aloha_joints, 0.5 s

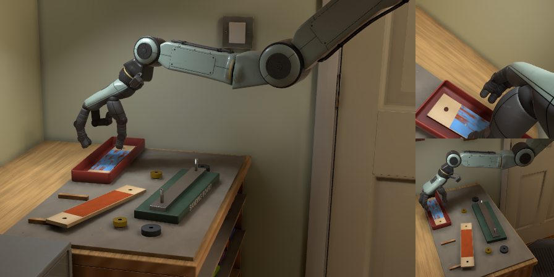R joints -3 40 56 11 -60 -17, 825 90 937, 0 1 -100, 95 31 0, 67, tips 19 13 149, 31 99 150, 8 99 150, -13 49 79. Torso joints 738. Camera -190 1415 1407, 46 -85 -27, -88 -48 2
[-0.052, 0.701, 0.978, 0.183, -1.054, -0.297, 0.58, 0.019, 0.013, 0.149, 0.031, 0.099, 0.150, 0.008, 0.099, 0.150, -0.013, 0.049, 0.079, 0.738]

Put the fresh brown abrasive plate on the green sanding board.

[-0.172, 0.583, 1.192, 0.037, -1.132, -0.044, 0.58, 0.019, 0.013, 0.149, 0.031, 0.099, 0.150, 0.008, 0.099, 0.150, -0.013, 0.049, 0.079, 0.738]
